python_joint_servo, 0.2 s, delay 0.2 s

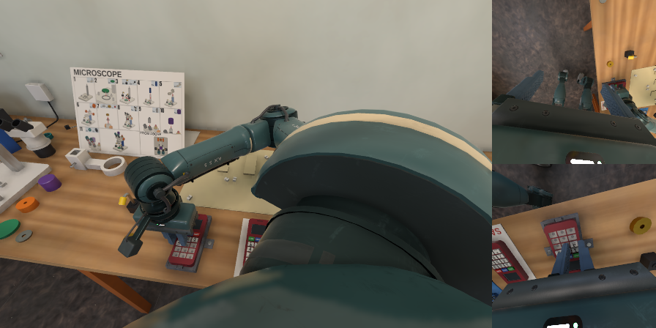R joints 58 51 -74 128 -112 95 -42, 334 -175 830, 1 0 -100, 90 44 0, 17. L joints 121 24 -98 83 -63 98 -122, 471 96 1120, 0 0 -100, 0 -100 0, 110. Torso joints 353. Base. Head -57 43. Camera 75 -69 1286, 40 -61 -68, -84 -55 0
right.servo_j([1.012, 0.886, -1.293, 2.240, -1.951, 1.652, -0.737])
right.gripper.move(0.017)
left.servo_j([2.113, 0.424, -1.718, 1.443, -1.092, 1.715, -2.124])
left.gripper.move(0.110)
torso.move(0.353)
base.move(0.000, 0.000, 0.000)
head.move(-0.994, 0.751)

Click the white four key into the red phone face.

right.servo_j([1.009, 0.887, -1.293, 2.240, -1.952, 1.651, -0.734])
right.gripper.move(0.007)
head.move(-0.992, 0.750)
